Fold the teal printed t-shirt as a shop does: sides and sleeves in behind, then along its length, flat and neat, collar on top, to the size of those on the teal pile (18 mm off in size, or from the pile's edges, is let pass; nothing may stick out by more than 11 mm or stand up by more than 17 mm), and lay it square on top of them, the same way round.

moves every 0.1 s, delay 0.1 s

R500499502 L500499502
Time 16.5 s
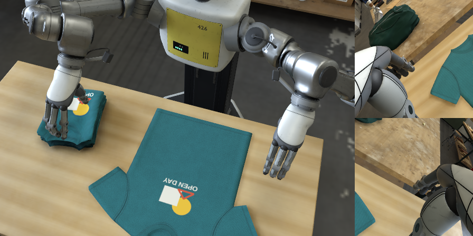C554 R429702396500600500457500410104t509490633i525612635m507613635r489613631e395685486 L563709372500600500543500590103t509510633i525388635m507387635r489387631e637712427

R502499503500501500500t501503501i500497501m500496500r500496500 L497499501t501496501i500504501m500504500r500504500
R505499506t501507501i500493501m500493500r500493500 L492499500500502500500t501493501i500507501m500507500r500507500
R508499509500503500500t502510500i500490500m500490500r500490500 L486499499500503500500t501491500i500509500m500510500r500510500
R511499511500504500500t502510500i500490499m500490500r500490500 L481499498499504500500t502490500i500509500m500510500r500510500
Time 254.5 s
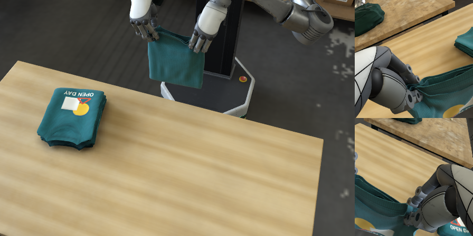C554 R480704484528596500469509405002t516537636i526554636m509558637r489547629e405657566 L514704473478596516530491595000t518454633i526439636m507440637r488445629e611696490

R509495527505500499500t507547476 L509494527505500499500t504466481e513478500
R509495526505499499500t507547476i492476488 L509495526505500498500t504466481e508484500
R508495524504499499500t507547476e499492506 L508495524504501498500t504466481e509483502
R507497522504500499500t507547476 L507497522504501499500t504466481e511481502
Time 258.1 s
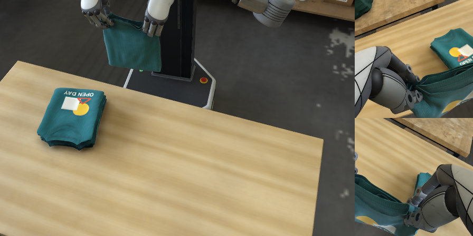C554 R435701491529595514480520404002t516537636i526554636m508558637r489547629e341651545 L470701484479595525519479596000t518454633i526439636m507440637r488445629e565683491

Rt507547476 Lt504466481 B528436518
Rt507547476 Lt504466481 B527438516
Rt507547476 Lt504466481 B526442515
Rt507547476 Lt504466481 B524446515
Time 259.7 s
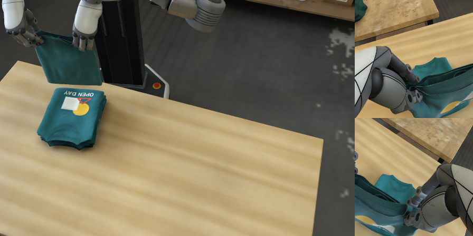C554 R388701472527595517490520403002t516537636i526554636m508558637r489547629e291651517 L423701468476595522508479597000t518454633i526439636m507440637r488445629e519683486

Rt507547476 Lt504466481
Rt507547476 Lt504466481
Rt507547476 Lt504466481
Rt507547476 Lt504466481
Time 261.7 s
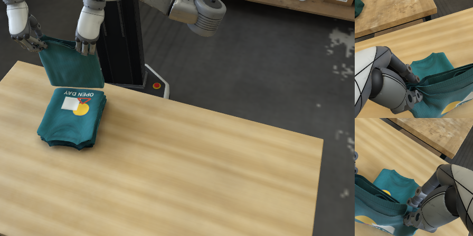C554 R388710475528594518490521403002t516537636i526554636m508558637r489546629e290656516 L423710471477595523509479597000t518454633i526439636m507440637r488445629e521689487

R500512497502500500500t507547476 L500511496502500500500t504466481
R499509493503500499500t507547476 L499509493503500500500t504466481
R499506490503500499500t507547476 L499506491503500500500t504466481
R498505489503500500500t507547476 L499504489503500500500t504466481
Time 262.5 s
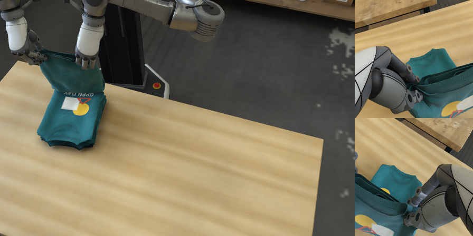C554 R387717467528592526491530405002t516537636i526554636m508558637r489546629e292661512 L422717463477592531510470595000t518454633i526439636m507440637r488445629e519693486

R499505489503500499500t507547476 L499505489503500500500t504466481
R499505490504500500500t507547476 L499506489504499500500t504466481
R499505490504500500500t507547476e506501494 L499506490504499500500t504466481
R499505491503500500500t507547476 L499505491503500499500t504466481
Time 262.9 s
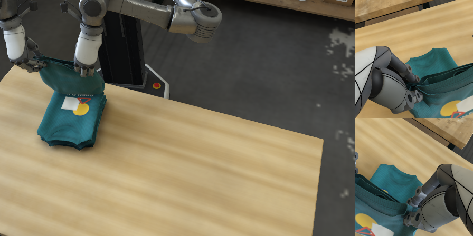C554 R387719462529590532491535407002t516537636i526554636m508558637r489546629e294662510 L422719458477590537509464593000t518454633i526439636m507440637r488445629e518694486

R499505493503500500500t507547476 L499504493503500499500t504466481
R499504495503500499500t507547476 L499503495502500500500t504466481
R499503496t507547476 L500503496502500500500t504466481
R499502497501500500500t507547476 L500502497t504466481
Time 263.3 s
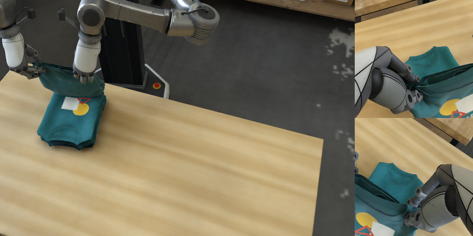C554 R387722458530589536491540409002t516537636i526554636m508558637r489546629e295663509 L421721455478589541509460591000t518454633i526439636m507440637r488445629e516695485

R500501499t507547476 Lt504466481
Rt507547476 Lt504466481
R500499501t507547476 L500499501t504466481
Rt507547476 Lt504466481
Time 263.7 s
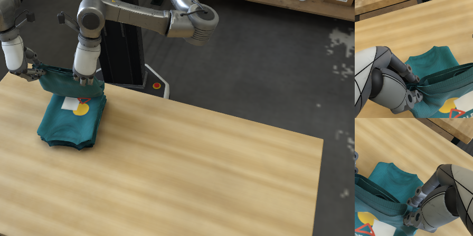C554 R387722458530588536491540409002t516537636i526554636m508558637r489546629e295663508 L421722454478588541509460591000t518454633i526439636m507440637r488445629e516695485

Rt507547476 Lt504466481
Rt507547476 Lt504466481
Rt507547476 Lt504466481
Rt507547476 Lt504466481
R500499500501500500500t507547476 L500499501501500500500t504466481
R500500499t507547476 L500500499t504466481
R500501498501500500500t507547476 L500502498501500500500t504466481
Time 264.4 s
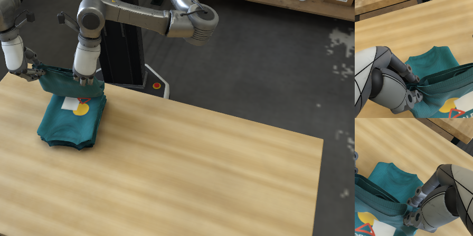C554 R386722457530588537491541409002t516537636i526554636m508558637r489546629e296663508 L421722454478588542509459591000t518454633i526439636m507440637r488445629e515695485

R500503497502500500500t507547476 L500503497502500500500t504466481
R499504495503500500500t507547476 L500503495503500499500t504466481
R499505494504500499500t507547476 L499504493503500499500t504466481
R499505492504500499500t507547476 L499506492504499500500t504466481
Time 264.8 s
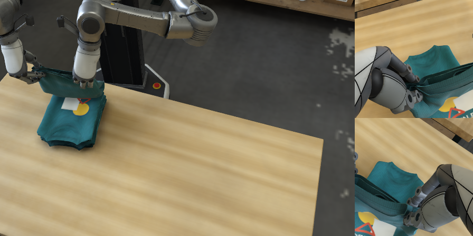C554 R386724455530587540491544411002t516537636i526554636m508558637r489546629e297665507 L421724452479587545509456589000t518454633i526439636m507440637r488445629e514696484

R499506491504500500500t507547476 L499507492505500500500t504466481
R499507491505500500500t507547476 L499508491505500499500t504466481
R499508491505500499500t507547476 L499508490504500499500t504466481
R499508490505500499500t507547476 L499509491505500499500t504466481
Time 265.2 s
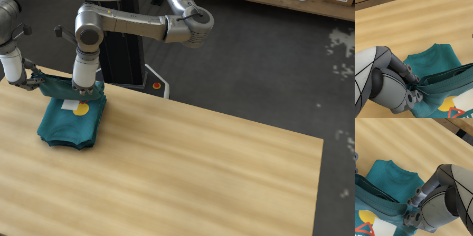C554 R386727451531583546492551414002t516537636i526554636m508558637r489546629e300667504 L421727448479583551508449586000t518454633i526439636m507440637r488445629e511697483

R499509490505500500500t507547476 L499509491505500499500t504466481
R499509491504500500500t507547476 L500509491504499500500t504466481
R499509492504500500500t507547476 L499509492504500500500t504466481
R499509492504500500500t507547476 L499509492504500499500t504466481
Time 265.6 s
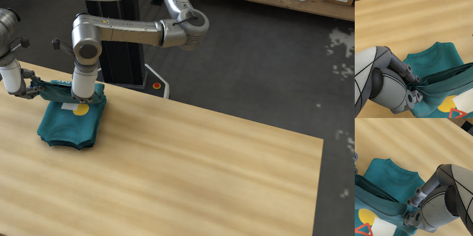C554 R385731447531580552492557418002t516537636i526554636m508558637r489546629e304670501 L420731443479579557508443582000t518454633i526439636m507440637r488445629e507698481

R498510492504500499500t507547476 L499509492504500499500t504466481
R499510492504500499500t507547476 L499510492504500500500t504466481
R499510491504500500500t507547476 L499510492504500500500t504466481
R499510492504500500500t507547476 L500510493504499499500t504466481
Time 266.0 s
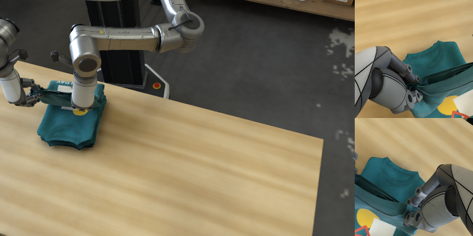C554 R385736443532576557493562422002t516537636i526554636m508558637r489546629e308674498 L420736439480575563508438578000t518454633i526439636m507440637r488445629e503700480

R499510493504500500500t507547476 L500510493504500499500t504466481
R499510493504500500500t507547476 L499510493504500499500t504466481
R499510493504501500500t507547476e514507492 L499510493504500500500t504466481
R499511493504500499500t507547476e515508491 L499511493504500500500t504466481
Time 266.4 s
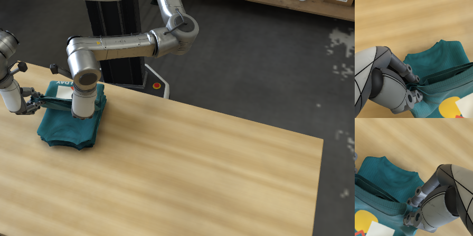C554 R384740439532571562493567426002t516537636i526554636m508558637r489546629e312677495 L420740436481571568507432573000t518454633i526439636m507440637r488445629e498701479

R499510494504500499500t507547476 L500511493504500499500t504466481
R500511495504500500500t507547476 L499510495503500499500t504466481
R499509495503500500500t507547476 L499509496503500499500t504466481
R500508497503500500500t507547476 L500508496502500500500t504466481
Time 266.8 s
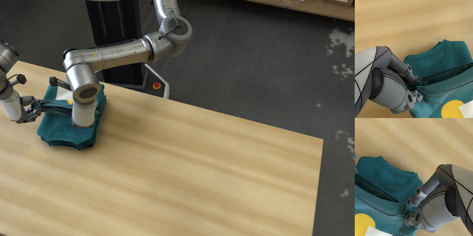C554 R384745436533567567493572431002t516537636i526553636m508558637r489546629e317680493 L419745433481567572507428569000t518454633i526439636m507440637r488445629e493702478

R499506498502500500500t507547476 L500506497502500500500t504466481
R500505498502500500500t507547476 L500505498t504466481
R500503499t507547476 L500503499501500500500t504466481
R500502500t507547476 L500502500t504466481
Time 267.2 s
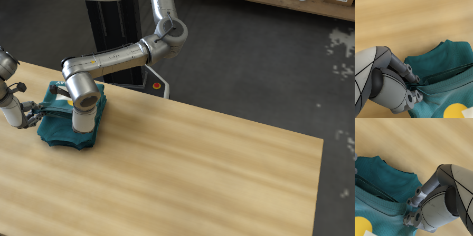C554 R384748435533564569493574434002t516537636i526553636m508558637r489546629e319682492 L419748431481565574507426567000t518454633i526439636m507440637r488445629e491703478

Rt507547476 Lt504466481
Rt507547476 Lt504466481
Rt507547476 Lt504466481
Rt507547476 Lt504466481
Rt507547476 Lt504466481
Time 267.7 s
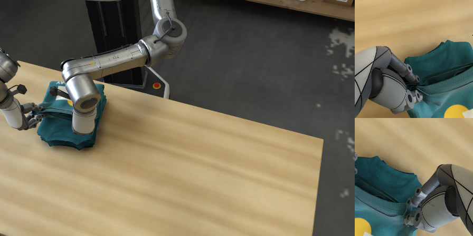C554 R384749434533565569493574433002t516537636i526553636m508558637r489546629e320683492 L419749431481565574507426566000t518454633i526439636m507440637r488445629e491703478

Rt507547476 Lt504466481
R500500501t507547476 Lt504466481
R500500500501500500500t507547476 L500500500501500499500t504466481
R500501500t507547476 L500501499t504466481
R501502499501500500500t507547476 L501502499t504466481
R501503499501500500500t507547476 L501503499501499500500t504466481
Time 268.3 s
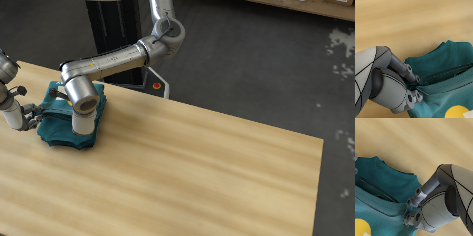C554 R384750434533564570493575434002t516537636i526553636m508558637r489546629e321683491 L419749430482564575506425566000t518454633i526439636m507440637r488445629e489703478

R501504498501500500500t507547476 L501504498t504466481
R500504498501500500500t507547476 L500504498501500500500t504466481
R500504498502500499500t507547476 L500504498501500500500t504466481
R500504499t507547476 L500504499501500500500t504466481
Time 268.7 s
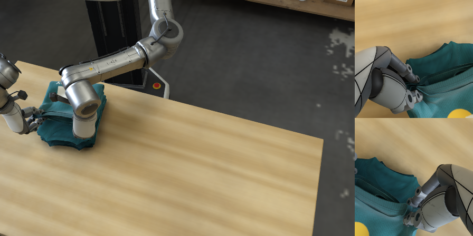C554 R384752432533562571494577436002t516537636i526553636m508558637r489546629e324685490 L419752429481562576506424564000t518454633i526439636m507440637r488445629e487703477

R500504499501500500500t507547476 L500504499501500500500t504466481
R500504499t507547476 L500504499501500499500t504466481
R500504499501500500500t507547476 L500504499501500499500t504466481
R500504499501500500500t507547476 L500504499501500500500t504466481
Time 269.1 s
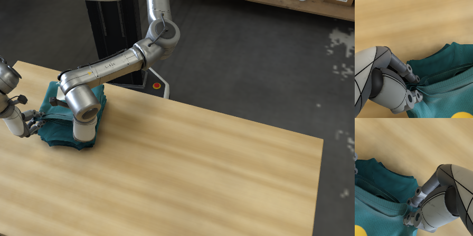C554 R384754431533561572494578437002t516537636i526553636m508558637r489546629e326687489 L419754428482561577505422563000t518454633i526439636m507440637r488445629e485703477

R500504499501500500500t507547476 L500504499501500500500t504466481
R500504499t507547476 L501504498t504466481
R500504499t507547476 L500504499t504466481
R500504499501500500500t507547476 L500504499501500500500t504466481
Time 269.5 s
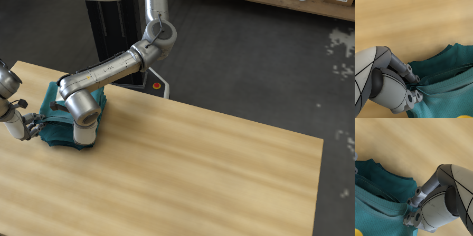C554 R384756430534560573494578438002t516537636i526553636m508558637r489546629e328688489 L419756427481560578506422562000t518454633i526439636m507440637r488445629e483704477

R500504499t507547476 L500504500t504466481
R500504500t507547476 L500503500t504466481
R500502501t507547476 L500502500t504466481
R500501501t507548476 L500502501t504466481
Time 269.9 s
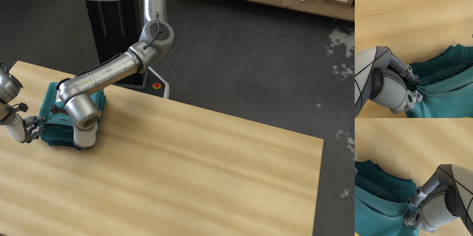C554 R384758429534559573494579439002t516537636i526553636m508557637r489546628e330690488 L419757426482559578506421561000t518454633i526439636m507441636r488445629e481704477

Rt506545478i493478489m497484492 Lt504466481
R500500501t505540482i494481491m497486493r500501501 Lt504466481
Rt505537485i495483492m497487494r500502501 Lt504466481
Rt504529489i496486494m499489495 Lt504466481
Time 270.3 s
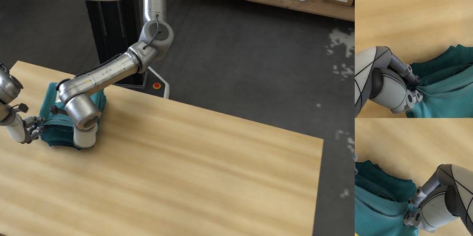C554 R384758429534559573494579439002t516537636i524555636m506557637r489547629e331690488 L419758426482560578506421561000t518454633i526439636m507441636r488445629e480704477

Rt504528490i498486494r500502501 Lt504466481
Rt503528490 Lt504466481
Rt504529490 Lt504466481
Rt504530489 Lt504466481
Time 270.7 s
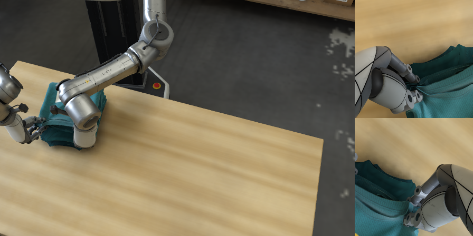C554 R384758429534559573494579439002t516536636i529553635m508557637r489549630e331690488 L419758426482560578506421561000t518454633i526439636m507441636r488445629e480704477

Rt504531489i493488495 Lt504466481
Rt504532488m498488494 Lt504466481
Rt504533488i494486494 L501499501t504466481
R500498502t504533487i496484493 L501498501t504466481
R501497502t504534486i495484493m498488494 L501497501t504466481
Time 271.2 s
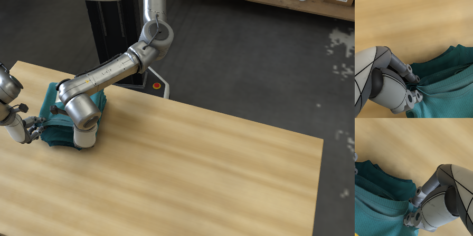C554 R384758429534559573494579439002t516537636i527554636m508557637r489549630e331690488 L419758426482560578506421561000t518454633i526439636m507441637r488445629e480704477

R502496502t505535486i494484493m498487494 L502497501t504466481
R503497502500499500500t505536485 L504498501t504468483i495525489
R503498502t505537485r500499500 L504498501t503475488i496521491m499512494r500499501
R503499502t505537484i496481491 L504499501t502482493i497516494m499510496r500498501
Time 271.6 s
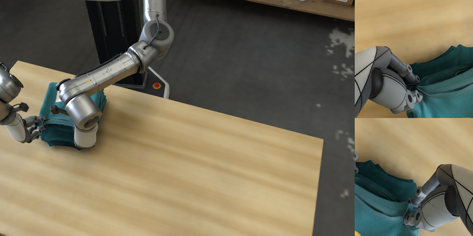C554 R385757429533559574494579439002t516537636i524554636m508556637r489549630e331690488 L420757426482560578506421561000t518454633i526439637m507441637r488445629e481704477

R502499502t505538484m498487493 L503499501t501485494i495514495m500509496r500498501
Rt505539483i496480491 Lt501484494
Rt505539483 Lt501483494
Rt505540482m496486493 Lt501483494
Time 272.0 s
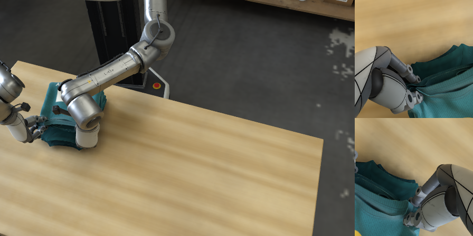C554 R386757430533559574494579439002t516537636i526554636m510556637r489548630e331690488 L421757425482560578506421561000t518455634i526440637m507441637r488443630e482704477

Rt506544479i493479489m496485492r500499499 Lt502483493
Rt507548476i492477488m496484491r500498499 Lt502483493i496515494
Rt507548475m496483491 Lt502483493m499510495
Rt507548475 Lt502483493
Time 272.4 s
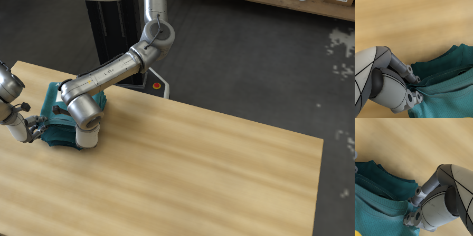C554 R386757430533559574494579439002t516537636i526554636m507557637r489546629e331690488 L421757425482559578506421561000t518455634i526440637m507441637r488443630e482704477

Rt507548475i492476487 L500498503t502483493
Rt507548475 Lt502483493
Rt507548475 L501499502t502483493
Rt507548475 Lt502483493
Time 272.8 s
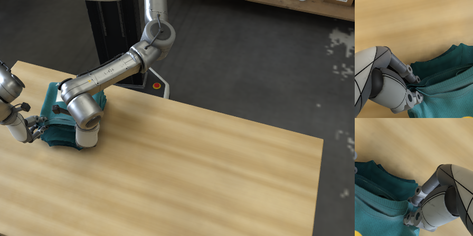C554 R386757430533559574494579439002t516538636i526554636m507557637r489546629e331690488 L421757426482560578506421561000t518455634i526440637m507441637r488443630e482704477

Rt507548476 Lt502483493
Rt507548476 Lt497516500
Rt507548476 Lt496521501
Rt507547475 Lt494534501
Rt507547475 Lt495529501
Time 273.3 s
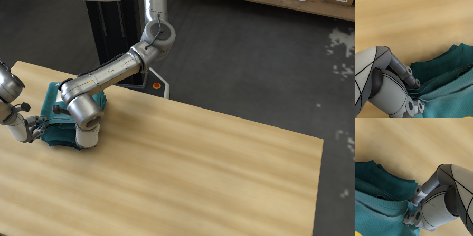C554 R386757430533559574494579439001t516538636i526554636m507557637r489546629e331690488 L421757426482559578506421561010t514478635i523453631m506450632r488443630e482704477

Rt507547475 Lt496521500
Rt507547476 Lt498515499
Rt507547476 Lt498514497
Rt507547476 Lt498514496
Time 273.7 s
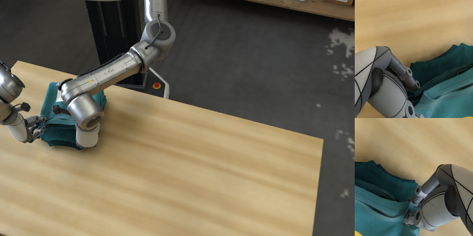C554 R386757430533559574494579439001t516538636i526554636m507557637r489546629e331690488 L421757426482559578506421561036t510505634i522454631m506450632r488443630e482704477

Rt507547475
Rt507547475
Rt507547475
Rt507547476 Lt500501500
Rt507547476
Rt501513495i492476488
Rt497483500
